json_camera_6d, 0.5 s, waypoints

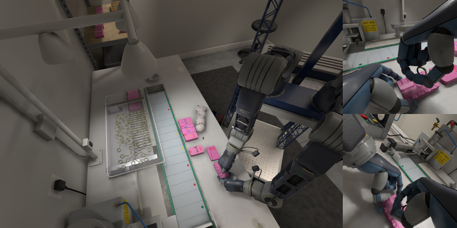R 271 276 777, 20 74 64, -80 50 -33, 0, tips 15 33 89, 16 43 92, 6 38 52, -8 37 46. L 264 309 793, -15 -10 98, 96 -24 13, 31, tips 13 -9 105, 13 -67 105, 5 -38 53, -8 -36 47. Camera 839, -5 -61 -79
{"right": {"position": [0.271, 0.276, 0.777], "rotation": [0.568, 0.451, -0.689, -0.800, 0.501, -0.331], "gripper": 0.000, "thumb": [0.015, 0.033, 0.089], "index": [0.016, 0.043, 0.092], "middle": [0.006, 0.038, 0.052], "ring": [-0.008, 0.037, 0.046]}, "left": {"position": [0.264, 0.309, 0.793], "rotation": [-0.221, -0.966, -0.135, 0.963, -0.237, 0.126], "gripper": 0.031, "thumb": [0.013, -0.009, 0.105], "index": [0.013, -0.067, 0.105], "middle": [0.005, -0.038, 0.053], "ring": [-0.008, -0.036, 0.047]}}

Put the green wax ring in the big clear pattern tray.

{"right": {"position": [0.230, 0.208, 0.737], "rotation": [0.512, 0.514, -0.688, -0.859, 0.321, -0.400], "gripper": 0.000, "thumb": [0.015, 0.035, 0.090], "index": [0.016, 0.040, 0.090], "middle": [0.006, 0.038, 0.054], "ring": [-0.008, 0.036, 0.049]}, "left": {"position": [0.264, 0.308, 0.793], "rotation": [-0.222, -0.966, -0.134, 0.963, -0.238, 0.123], "gripper": 0.051, "thumb": [0.013, 0.003, 0.105], "index": [0.013, -0.082, 0.105], "middle": [0.005, -0.038, 0.058], "ring": [-0.008, -0.034, 0.052]}}
